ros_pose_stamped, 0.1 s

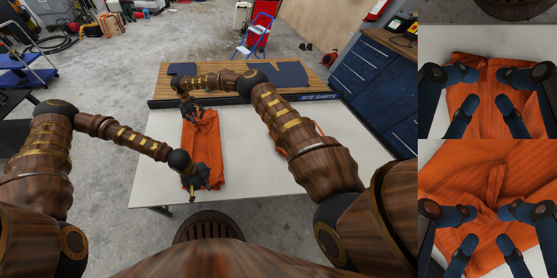R 786 27 102, 1 -26 -97, 0 97 -26, 44, tips 0 -32 179, 32 0 178, 0 32 178, -32 0 179. L 342 9 91, 0 -26 -97, -68 71 -19, 39, tips 0 30 179, 29 0 179, 0 -29 179, -30 0 179. Base. Head -5 55. Camera 110 -4 816, 57 -5 -82, -9 -100 0
right_pose: {position: {x: 0.7858, y: 0.0266, z: 0.1025}, orientation: {x: 0.001, y: 0.991, z: -0.132, w: 0.004}}
right_gripper: {position: 0.0443}
right_thumb: {thumb_x: 0.0000, thumb_y: -0.0321, thumb_z: 0.1786}
right_index: {index_x: 0.0317, index_y: 0.0002, index_z: 0.1784}
right_middle: {middle_x: 0.0001, middle_y: 0.0318, middle_z: 0.1784}
right_ring: {ring_x: -0.0317, ring_y: 0.0000, ring_z: 0.1788}
left_pose: {position: {x: 0.3418, y: 0.0095, z: 0.0909}, orientation: {x: 0.364, y: -0.922, z: 0.121, w: 0.049}}
left_gripper: {position: 0.0393}
left_thumb: {thumb_x: 0.0000, thumb_y: 0.0295, thumb_z: 0.1791}
left_index: {index_x: 0.0294, index_y: -0.0002, index_z: 0.1789}
left_middle: {middle_x: 0.0000, middle_y: -0.0294, middle_z: 0.1789}
left_ring: {ring_x: -0.0300, ring_y: -0.0001, ring_z: 0.1788}
base: {forward: 0.0000, left: 0.0000, turn_left: 0.000}
head: {pan: -0.087, tilt: 0.958}

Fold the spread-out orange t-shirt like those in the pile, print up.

right_pose: {position: {x: 0.7836, y: 0.0099, z: 0.1066}, orientation: {x: 0.018, y: 0.995, z: -0.099, w: 0.001}}
right_gripper: {position: 0.0444}
right_thumb: {thumb_x: 0.0000, thumb_y: -0.0323, thumb_z: 0.1787}
right_index: {index_x: 0.0320, index_y: 0.0003, index_z: 0.1784}
right_middle: {middle_x: 0.0001, middle_y: 0.0321, middle_z: 0.1784}
right_ring: {ring_x: -0.0324, ring_y: 0.0000, ring_z: 0.1787}
left_pose: {position: {x: 0.3484, y: 0.0256, z: 0.0998}, orientation: {x: 0.332, y: -0.938, z: 0.094, w: 0.036}}
left_gripper: {position: 0.0395}
left_thumb: {thumb_x: 0.0000, thumb_y: 0.0296, thumb_z: 0.1791}
left_index: {index_x: 0.0303, index_y: -0.0003, index_z: 0.1789}
left_middle: {middle_x: 0.0000, middle_y: -0.0295, middle_z: 0.1788}
left_ring: {ring_x: -0.0301, ring_y: -0.0001, ring_z: 0.1788}
base: {forward: 0.0001, left: 0.0000, turn_left: 0.000}
head: {pan: -0.089, tilt: 0.959}
